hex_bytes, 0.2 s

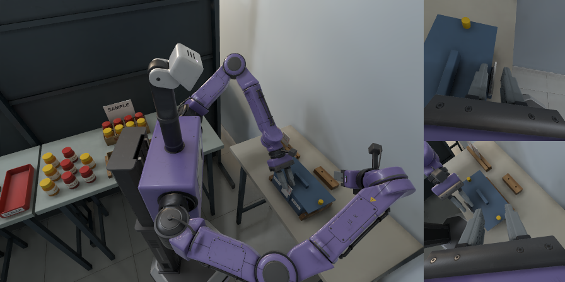R 411 622 450, 5 74 67, 100 0 -7, 38. L 292 819 556, 31 67 -67, -91 0 -42, 26. Base. Camera 934, -2 70 71, 100 3 0

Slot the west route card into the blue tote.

80080080080080080099482580A7E0800800800B9B800800800
